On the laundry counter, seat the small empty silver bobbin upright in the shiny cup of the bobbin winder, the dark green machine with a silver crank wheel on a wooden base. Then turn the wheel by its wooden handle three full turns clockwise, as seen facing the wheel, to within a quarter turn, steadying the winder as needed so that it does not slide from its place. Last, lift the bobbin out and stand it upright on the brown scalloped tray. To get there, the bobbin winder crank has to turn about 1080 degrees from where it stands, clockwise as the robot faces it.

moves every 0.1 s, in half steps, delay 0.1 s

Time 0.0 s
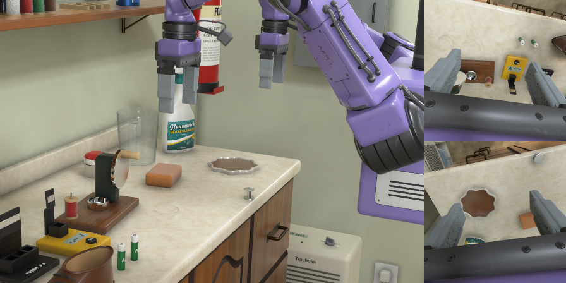C514 R538569697500600500462500408094e615546704 L483563587500600500462500408094e528498517

hold
R500504500 L500504500
R500514500e500514500 L500514500e500514500
R500528500e500530500 L500530500e500530500
R500546500e500546500 L500546500e500546500
R500560500e501556502 L500560500e500554500
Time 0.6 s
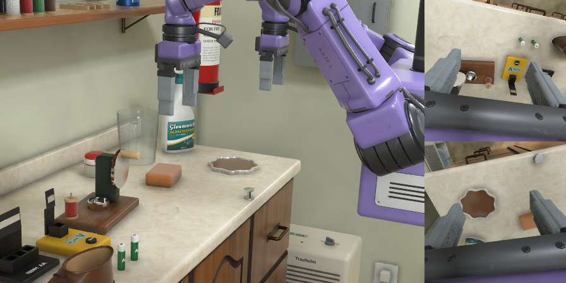C514 R538571697500600500462500408094e615549704 L483566587500600500462500408094e528501517

R500566500e503560500 L500566500e497558500
R500564500e503560500 L500564500e500558500
R500562500e500560500 L500562500e500558500
R500558500e500558500 L500558500e500558500
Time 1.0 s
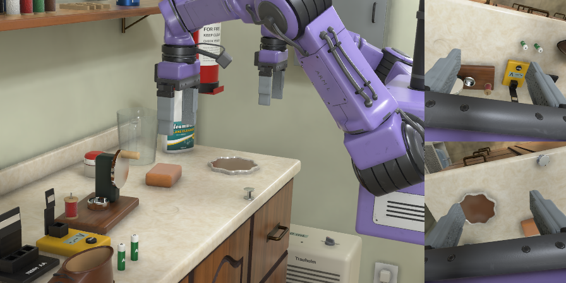C514 R538582697500600500462500408094e615559705 L483576587500600500462500408094e528510517

R500556500e500558500 L500556500e500558500
R500556500e500558500 L500556500e500558500
R502558499e500558500 L500558500e500558500
R500558497e500558500 L502556499e500556500
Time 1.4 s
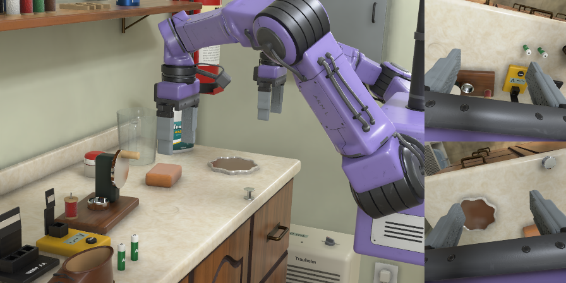C514 R538591697500600500462500408094e615568705 L483585587500600500462500408094e527520517

R500556500e500556500 L502556499e500556500
R500554500e500554500 L499554498e502556499
R500546500e497552500 L499548498e502556499
R500536500e497544500 L499536498e503548500
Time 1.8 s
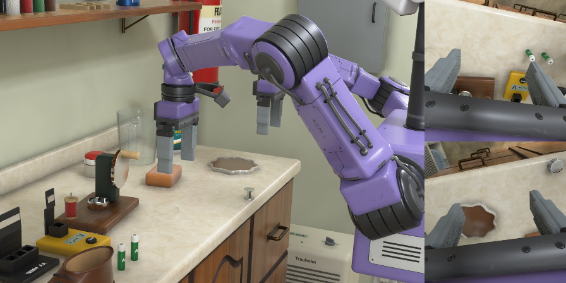C514 R538600697500600500462500408094e615577705 L483595587500600500462500408094e528529517

hold
hold
hold
hold
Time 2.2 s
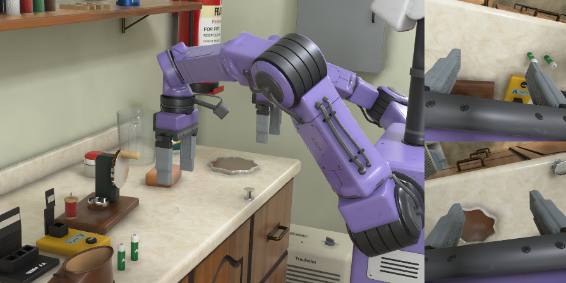C514 R538603697500600500462500408094e615581704 L483598587500600500462500408094e528532517

hold
L502502503500502500460
L513508522507510500460
L528514547516520501460
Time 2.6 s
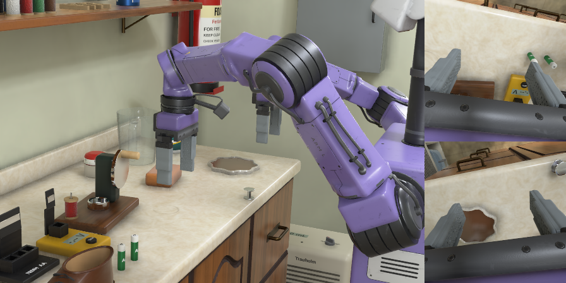C514 R538604697500600500462500408094e615581704 L484598588500600501461500408064e528533517

L545522578527534503486
L560528602533546506500e477518499
L568534618539554510500e471522503
L574534626541556513500e468526510
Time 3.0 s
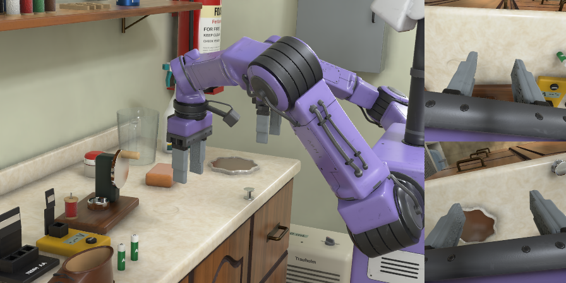C514 R538604697500600500462500408094e615581704 L492602602499599516442513420050e525535517

L573534629543556516500
L576532630544556518500
L576532630545556522500
L577532631544554525500
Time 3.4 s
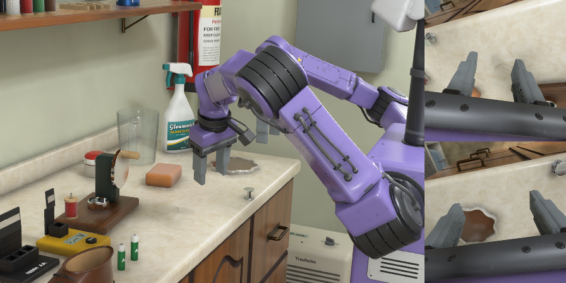C514 R538604697500600500462500408094e615581704 L504608623499592539419521446050e521538521

L577532631545554529500e483522556
L577532631545552532500e490520566
L575530628544548535500e502516577
L574528624542546536500
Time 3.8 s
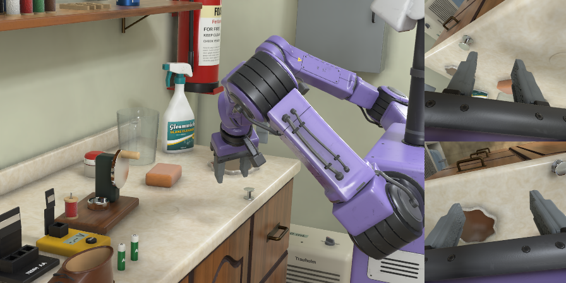C514 R538604697500600500462500408094e615581704 L515613644498580559404515476050e519541531

L567524607536538534500
L555520586530530528500
L535512554520520518500
L517506527
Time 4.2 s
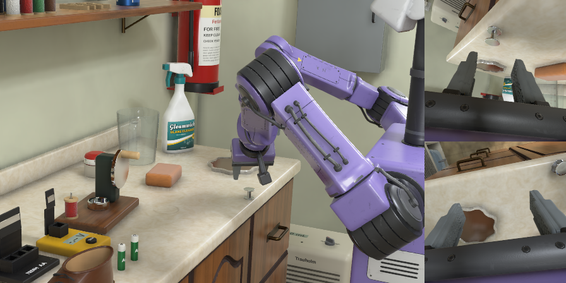C514 R538604697500600500462500408094e615581704 L525617659498569573400502496050e525541544

L504500509505504504500
hold
hold
hold
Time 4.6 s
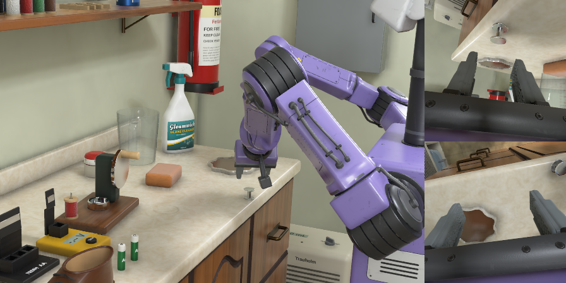C514 R538604697500600500462500408094e615581704 L526617660498567574400500498050e526541545

L499514506
L498526511
L497544520
L498552526
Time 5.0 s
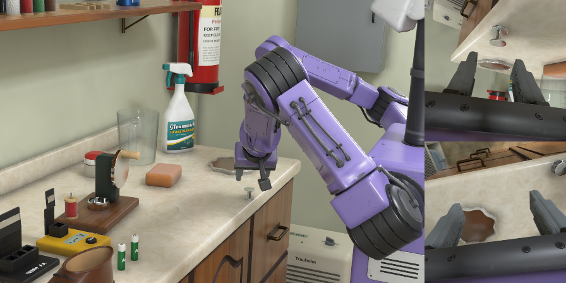C514 R538604697500600500462500408094e615581704 L525620661498567574400500498050e526541548

L500550527
L498542526
L499526516
L499514508
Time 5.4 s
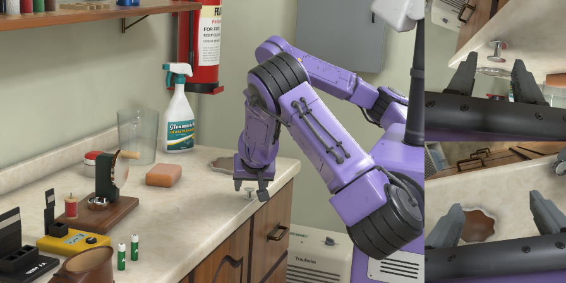C514 R538604697500600500462500408094e615581704 L525627666498567574400500497050e528544555

hold
hold
hold
L501498492
L501498484
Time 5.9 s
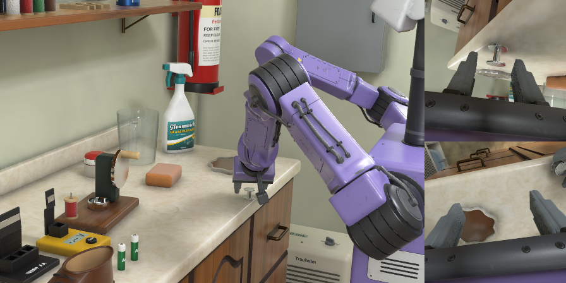C514 R538604697500600500462500408094e615581704 L525628666498567574400500497050e529545555

L501498484
hold
L499500496
hold
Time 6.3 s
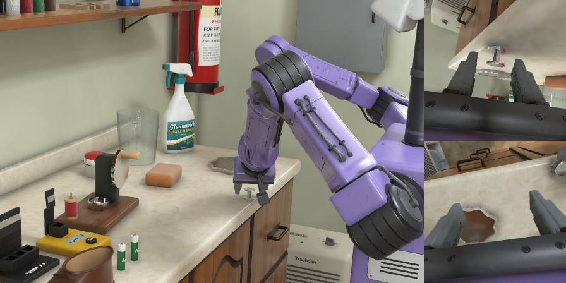C514 R538604697500600500462500408094e615581704 L525628664498567574400500497050e529543554

hold
hold
L500500500500500500473
hold
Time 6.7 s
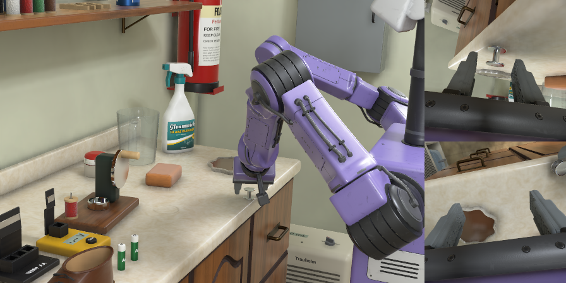C514 R538604697500600500462500408094e615581704 L525628664498567574400500497046e529543554

L500500500
hold
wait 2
L494490495
L482474485
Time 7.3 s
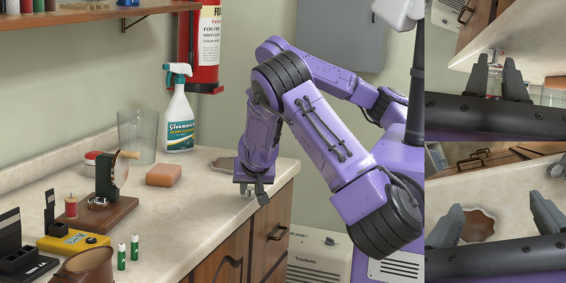C514 R538604697500600500462500408094e615581704 L525628664498567574400500497023e529543554

L460460467
L431454443
L408458425e407540382
L393466414e406556373
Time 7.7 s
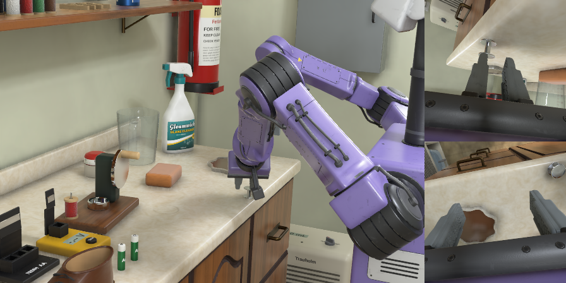C514 R538604697500600500462500408094e615581704 L518622658498567574400500497023e519545541

L388474410e418566372
L385478409e433570376
L385482409e448572385
L384484408e461570393
